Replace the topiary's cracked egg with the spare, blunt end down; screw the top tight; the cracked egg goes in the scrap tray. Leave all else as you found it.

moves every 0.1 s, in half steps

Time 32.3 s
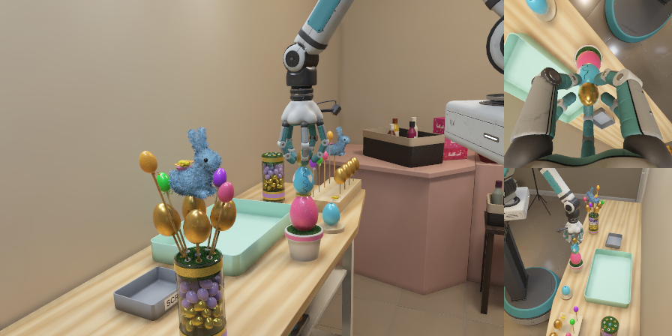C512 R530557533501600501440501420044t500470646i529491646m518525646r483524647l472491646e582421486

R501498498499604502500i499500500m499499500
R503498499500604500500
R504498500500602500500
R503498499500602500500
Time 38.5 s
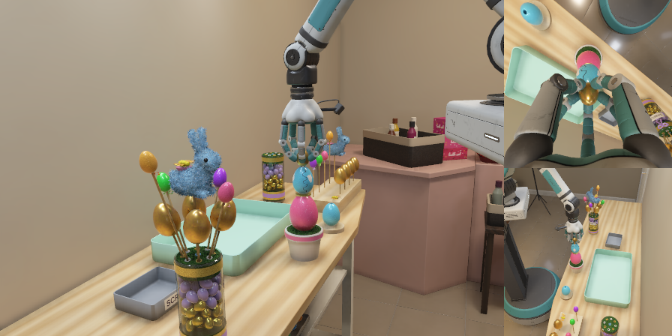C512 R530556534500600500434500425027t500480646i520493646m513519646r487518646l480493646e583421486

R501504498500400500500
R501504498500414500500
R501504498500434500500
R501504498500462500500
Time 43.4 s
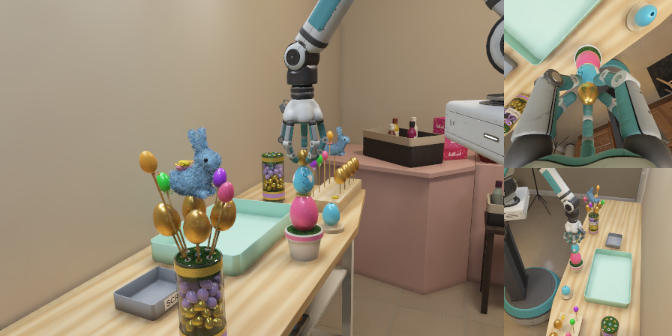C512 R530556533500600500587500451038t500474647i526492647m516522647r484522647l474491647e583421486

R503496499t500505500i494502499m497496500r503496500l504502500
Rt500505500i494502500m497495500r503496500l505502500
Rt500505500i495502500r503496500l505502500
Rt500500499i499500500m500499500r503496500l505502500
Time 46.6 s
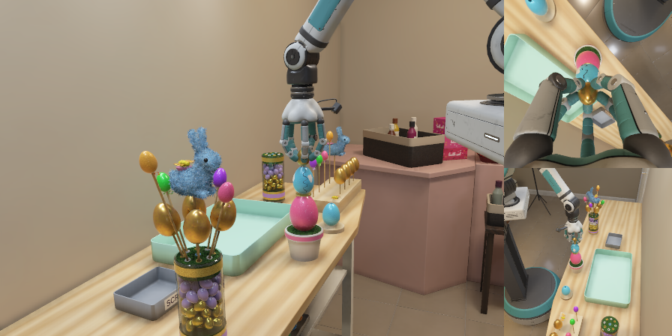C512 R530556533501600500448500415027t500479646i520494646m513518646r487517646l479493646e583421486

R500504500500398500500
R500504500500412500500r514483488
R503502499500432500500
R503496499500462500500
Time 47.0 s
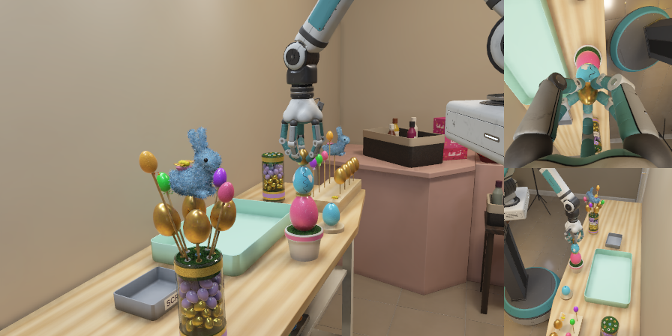C512 R530556533501600500504500400027t500479646i520494646m513518646r487518646l479493646e583421486

R503492499
R503492499t500513493i481506489m489484490r512486490l518505490
R503494499t500511494i485505491m491487492r510489492l515504492
hold
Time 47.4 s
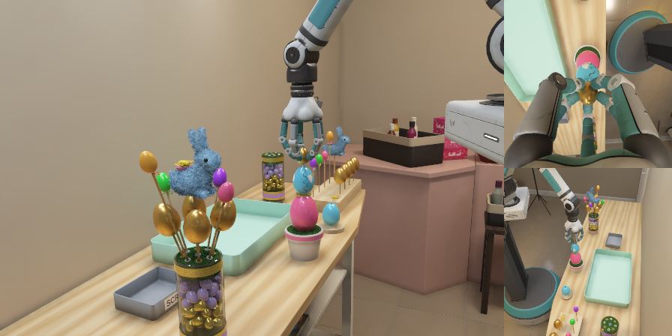C512 R530555533501600500506500400027t500479646i520494646m513518646r487518646l479493646e583420485

hold
R501484498t500511495l515503492
R500468496
R496464482499508502500
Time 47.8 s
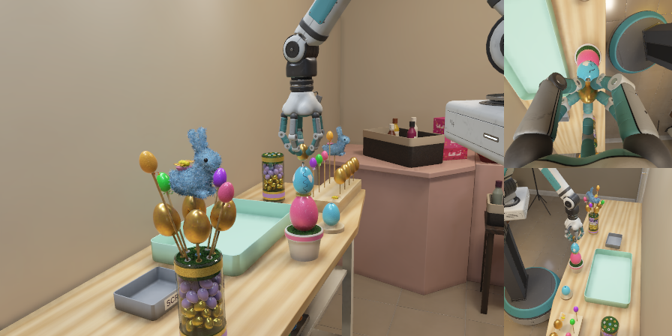C512 R530551533500600500505500400027t500479646i519494646m513517646r487518646l479493646e585419484

R491472466499518502500
R481504450500526500500
R474538437500532500500
R473558430500536500500
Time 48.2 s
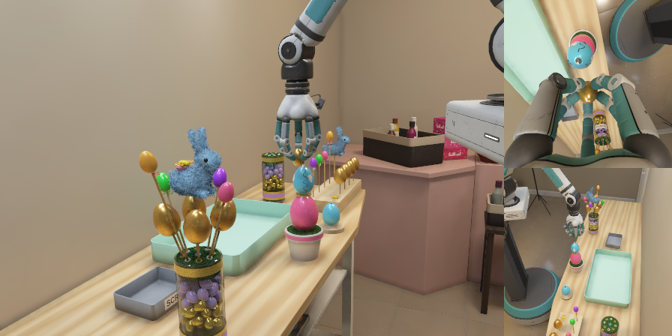C512 R526553523500600500487500401027t500479646i519494646m513517646r487518646l479493646e583418480

R473560430500536500500t500511494i484506491m490487491r510488492l516503491
R474560428500536500500t500513493i482506490m488485490r512486491l518504490
R475560431500536500500t500515492i480507488m487483488r513484489l520505488
R477560432499536502500i479507488r514483488l521505488
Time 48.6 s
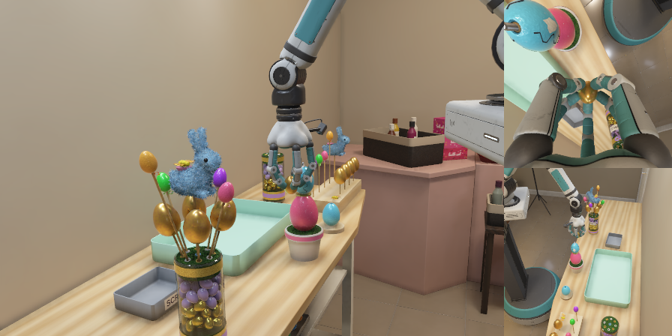C512 R518568505501600501457501410026t500479646i519494646m513517646r487518646l479494646e573423477

R476560433499536502500m486483488
R478560439499536502500
R478560443499534502500
R481560450500534500500
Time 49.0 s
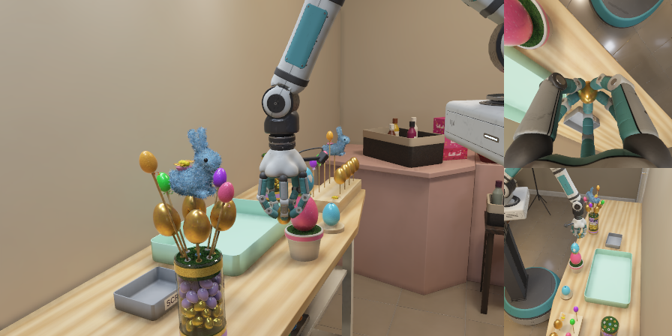C512 R514581493501600500437501423026t500479646i519494646m512517646r487518646l479494646e562430474

R483560455500536500500
R488560462499536502500
R490560472499536502500
R495564484499536502500
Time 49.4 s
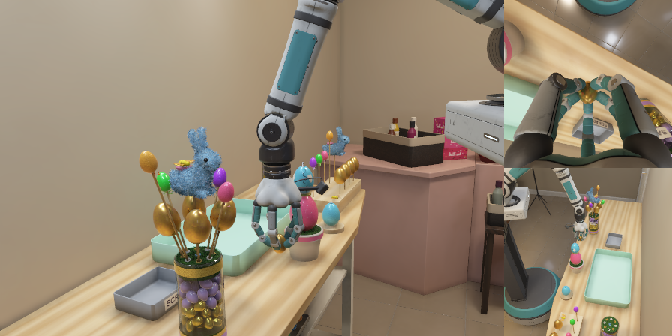C512 R510596484501600500416501446026t500479646i519494646m512517646r487518646l479494646e553440472

R499566493499534502500
R502574496500530500500
R502578501500526500500t500513493i483506490m488486491r511486491l518503490
R502568501500516500500t500511494i485506492m489488492r510488492l516502492
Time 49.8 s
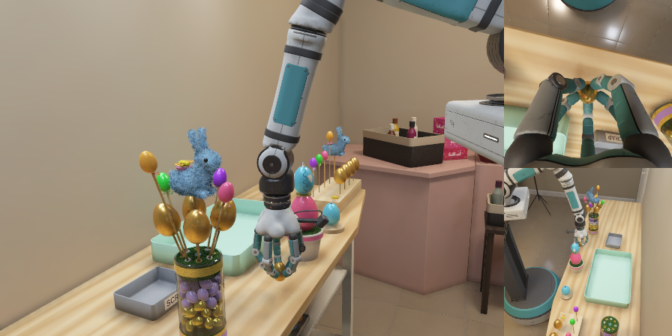C512 R510613484501600500406501465027t500479646i519494646m512517646r487518646l479493646e545453474

R502550501501506503500t500513493i483506490m488486490r512486490l518503490
R503532499t500511494i485505492m489487492r511487492l516503492
R502520501500500500500t500510495m490488493r510488493
R502508501
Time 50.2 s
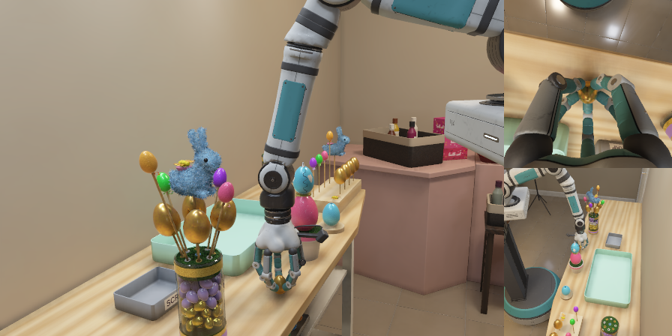C512 R510619484501600500406501466027t500479646i519494646m512517646r487517646l479493646e542461474

Rt500512494m489487492r511488492
Rt500513493i483506490m488485490r512486490l519503490
Rt500515493i480507489m487484489r513484489l521504489
Rt500512494i484506491m489487491r511487491l517504491
Rt500504499i494502498m496496498r504496498l506501498
Rt500499500i501500500m500501500r500501500l499500500
hold
Rt500499500i501500500m500501500r500501500l499500500
Rm500501500r500501500
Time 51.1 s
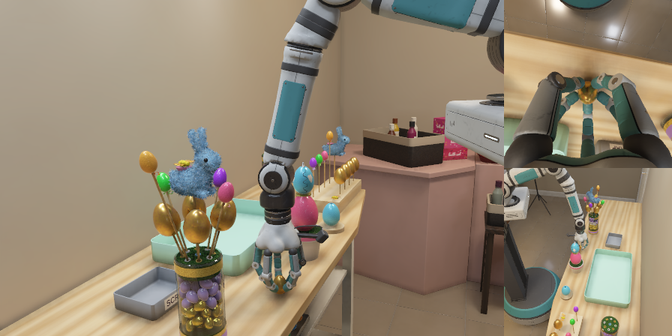C512 R510620483501600500406501467030t500477647i521493646m513519646r486519646l477493646e541461474

Rt500497500i503499500m502502500r498502500l498499500
Rt500494500i507498500m504505500r496505500l494498500
Rt500493500i508497500m504505500r496506500l493497500
Rt500496500i505498500m503503500r498503500l496498500
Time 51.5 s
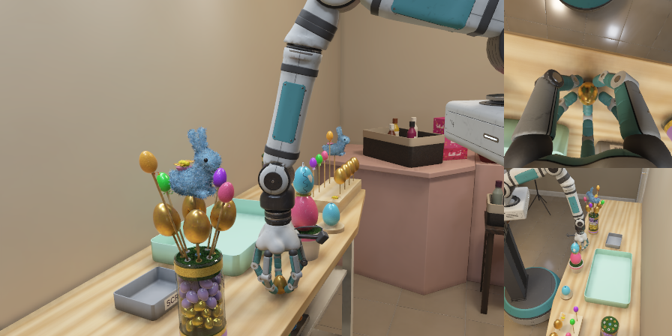C512 R510620484501600500406501466040t500472647i526492646m516523646r483523646l473491646e541461474

R502498501m501501500
Rl501500500
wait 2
R502480501t500496500i504499500m502503500r498503500l496499500
R502460501t500493500i507498500m504506500r496506500l493498500
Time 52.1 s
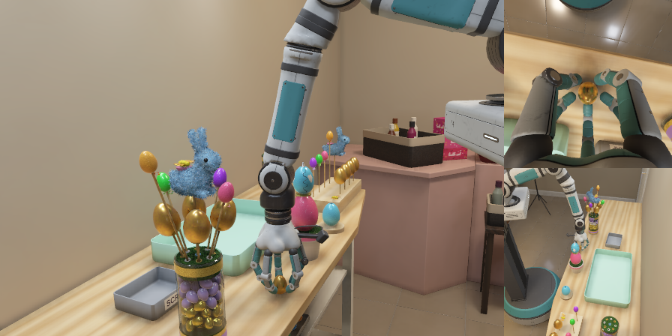C512 R510619484501600500406501466044t500470647i529491646m518524647r482524646l472490646e542460474

R503440499t500490500i510497500m506509500r494508500l490497500
R502422501501500503500t500489500i511496500m507510500r493509500l489497500
R502408501502500505500t500489500i511496500m507510500r493510500l489496500
R504402502502500505500t500489500i511496500m507510500r493510500l488496500
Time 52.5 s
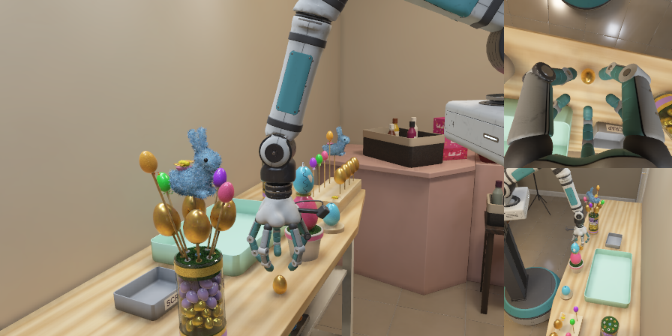C512 R510602484498600501406499466069t500457647i540487646m525534647r475534646l460487646e549446472

R507402508502502505500t500488500i511496500m507510500r493510500l488496500
R511404517501504507500t500488500i512496500m507510500r493510500l488496500
R517406529501508507500t500490500i510497500m506509500r494509500l490497500
R523410539503512508500i507498500
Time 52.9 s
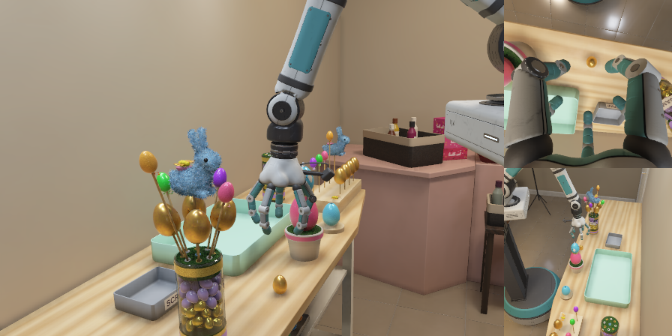C512 R512581487493600502405494470097t500443647i553482647m533546647r467545646l446482647e563429471

R527416548503514508500
R530422554503514506500m501501500
R534428560503516506500
R536434566503520506500
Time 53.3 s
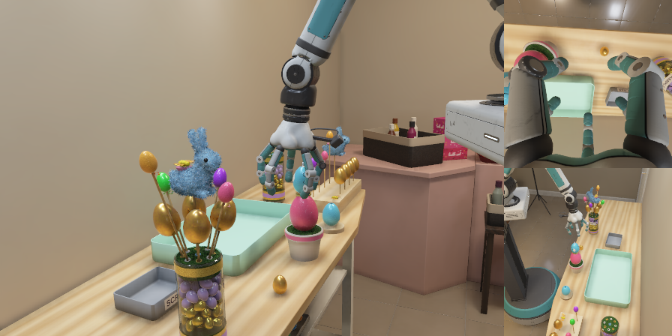C512 R518564499487599506403489480103t500440647i557481647m535548647r465548646l443482646e579418471

R540440570503522506500
R542444571503520506500
R543446574505520507500
R542450576506522505500
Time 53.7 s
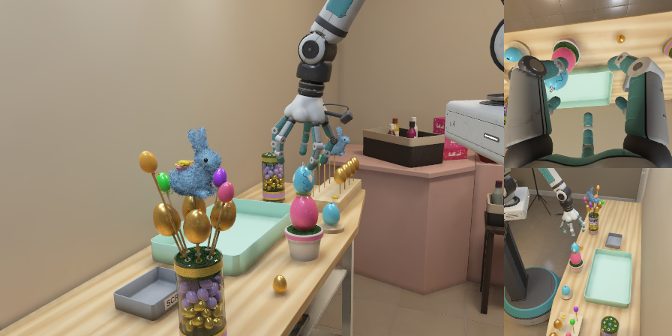C512 R526551515483598511401483496103t500440647i557481647m535548647r465548646l443482646e592412471

R540462570506522505500
R535478563506518505500
R525500542506512505500
R513514523504506505500
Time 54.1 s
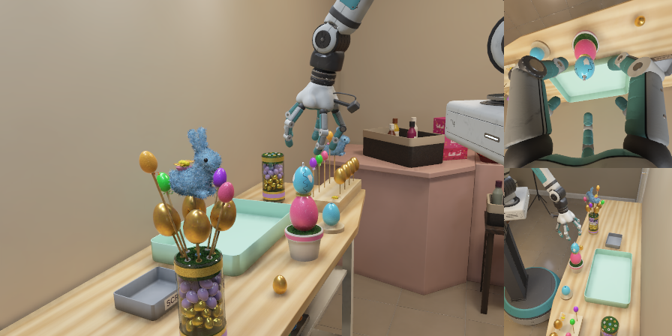C512 R534546528481597517403479508103t500440647i557481647m535548647r465548646l443482646e597410472

R505514507
R503506504
R502502501
hold
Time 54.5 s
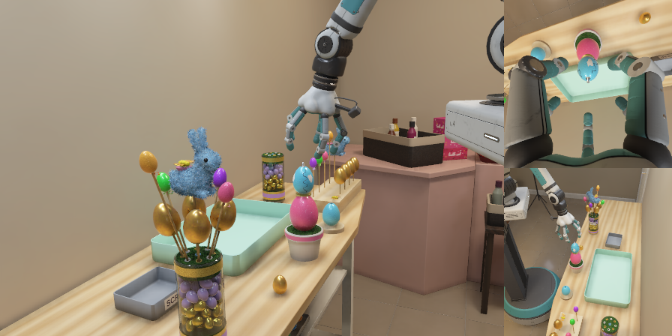C512 R534548530480596518403478509103t500440647i557481647m535548647r465548646l443482646e596411474

hold
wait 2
R499518502t500503500i497501500m498497500r502497500l503501500
R495538504t500505500i495502500m497496500r503496500l505502500
R491556509502500501500r503496500
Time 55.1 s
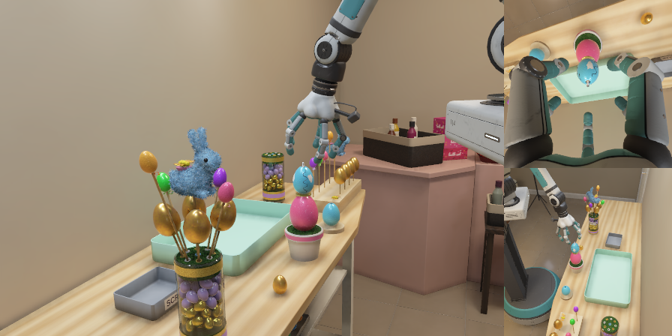C512 R534553530480596518403478509099t500443647i555482647m533547647r466547646l445482646e593413476

R490566511t500505500i495502500m497496500r503496500l505502500
R493560510t500505500i495502500m497496500r503496500l505501500
R495546506t500505500i495501500m497496500r503496500l505501500
R496534503t500505500i495501500m497496500r503496500l505501500
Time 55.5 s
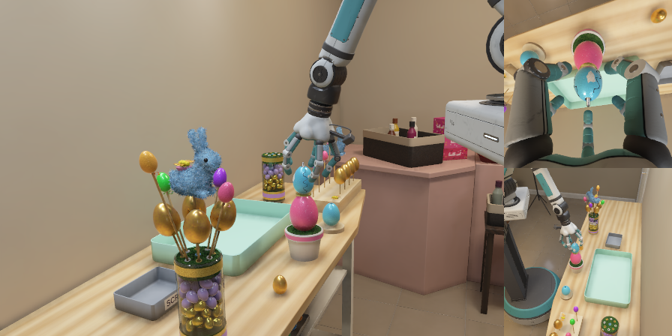C512 R531564532480596519403478509089t500448647i550484647m531543647r469543646l450484646e584419484

R499524502t500505500i495501500m497496500r503496500l505502500
R501512503t500505500i495502500m497496500r502496500l505502500
R502502501t500505500i495502500m497496500r502496500l505502500
Rt500505500i495502500m497496500r503496500l505502500
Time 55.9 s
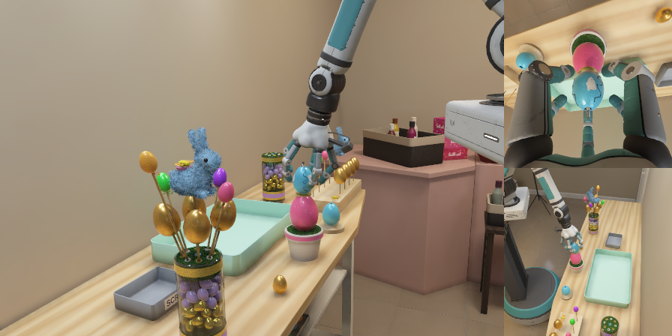C512 R531569533480596519403478509077t500455647i544486647m527538647r472538646l456486647e582421486

Rt500505500i495502500m497495500r503496500l505502500
Rt500505500i495502500m497495500r503496500l505502500
Rt500505500i495502500m497495500r503496500l505501500
Rt500505500i495502500m497496500l505501500
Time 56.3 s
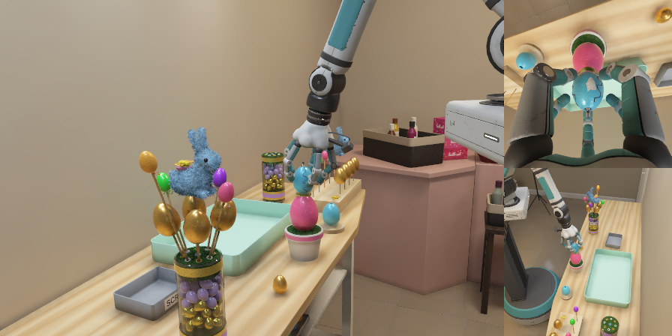C512 R531569533480596519403478509066t500460647i539488647m524533647r475534646l461488647e582421486

Rt500505500i495501500m497496500r503497500l505501500
Rt500505500i495501500m497496500r503497500l505502500
Rt500505500i495501500m497496500r502497500l505502500
Rt500505500i495502500m497496500r502496500l505502500
